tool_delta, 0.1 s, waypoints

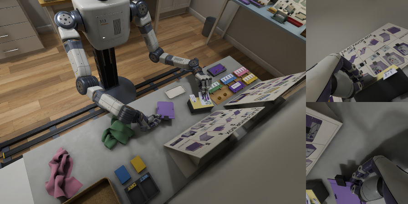R 117 753 400, 81 17 56, 2 95 -33, 0, tips 15 38 124, 24 52 125, 6 52 124, -10 43 56, -22 42 51. L 400 728 577, 20 53 -82, -13 85 52, 0, tips 15 -40 124, 24 -51 125, 6 -52 125, -10 -40 60, -21 -39 54. Base. Camera 802, 9 83 55, 99 -11 0

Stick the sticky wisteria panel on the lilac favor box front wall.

R500500501499500501500t502512496i498493497m500496498r500500500l501499501 L502469492500501501500t501490496i498506497m499505498r500499498l500500499 B500500500
